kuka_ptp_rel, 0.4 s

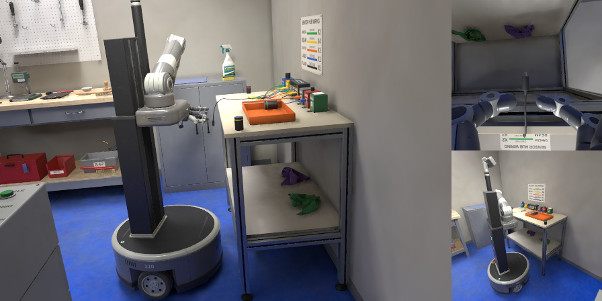R joints -86 58 24 116 -124 108 53, 178 457 759, 92 13 -37, -11 99 9, 29, tips 0 -27 158, 30 124 157, 0 25 160, -30 125 157. Torso joints 661. Base. Camera 694 -1805 1274, -17 94 -30, 99 15 -8

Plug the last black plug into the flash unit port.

PTP_REL {A1 -0.35, A2 0.71, A3 -0.92, A4 -0.42, A5 -0.57, A6 0.21, A7 0.21}
